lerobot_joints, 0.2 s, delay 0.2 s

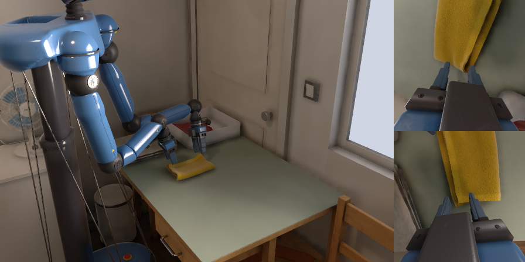R joints -55 6 101 -3 -92 25, 352 145 70, 21 19 -96, 49 -87 -7, 45. L joints 13 8 98 20 -103 -152, 493 232 67, 10 -32 -94, -57 76 -32, 45. Torso joints 717. Base. Camera 442 -1500 949, 2 91 -41, 100 -3 -2
{"right_j1.pos": -54.7, "right_j2.pos": 6.2, "right_j3.pos": 101.2, "right_j4.pos": -3.4, "right_j5.pos": -91.6, "right_j6.pos": 25.3, "right_grip.pos": 48, "left_j1.pos": 12.7, "left_j2.pos": 7.6, "left_j3.pos": 98.4, "left_j4.pos": 20.1, "left_j5.pos": -103.4, "left_j6.pos": -151.6, "left_grip.pos": 48, "t1.pos": 716.7, "forward.pos": 0.0, "left.pos": 0.0, "turn_left.pos": 0.0}

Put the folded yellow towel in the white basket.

{"right_j1.pos": -51.7, "right_j2.pos": 5.6, "right_j3.pos": 105.1, "right_j4.pos": 0.4, "right_j5.pos": -93.2, "right_j6.pos": 23.4, "right_grip.pos": 55, "left_j1.pos": 6.1, "left_j2.pos": 9.7, "left_j3.pos": 100.8, "left_j4.pos": 10.7, "left_j5.pos": -108.9, "left_j6.pos": -148.9, "left_grip.pos": 55, "t1.pos": 716.6, "forward.pos": -0.1, "left.pos": 0.0, "turn_left.pos": 0.0}
